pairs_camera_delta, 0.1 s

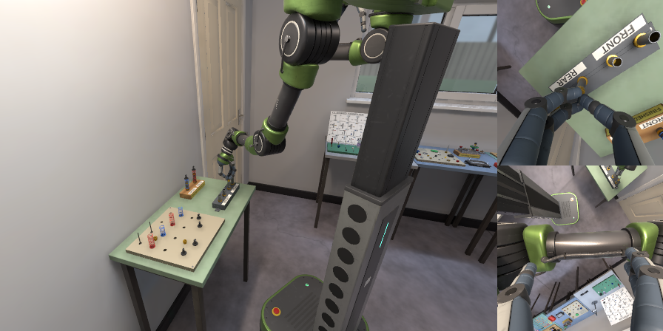R 406 -565 957, -2 90 43, -63 -35 70, 126, tips 0 -75 146, 12 74 147, -12 74 147. L -115 64 1275, 7 87 48, -86 29 -41, 0, tips 0 6 144, 12 -6 143, -12 -1 145. Base. Camera 1537, 2 -90 -43

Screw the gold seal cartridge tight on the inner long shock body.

R: position x=-3 y=-1 z=+2 rotation rx=+0.0 ry=+0.1 rz=-0.1 | L: position x=+2 y=+12 z=+3 rotation rx=+0.0 ry=+0.4 rz=-0.1 thumb thumb_x=+0 thumb_y=-11 thumb_z=-4 index index_x=+0 index_y=+8 index_z=+0 middle middle_x=+0 middle_y=+5 middle_z=-2 | base forward=+0 left=+0 turn_left=+0.0
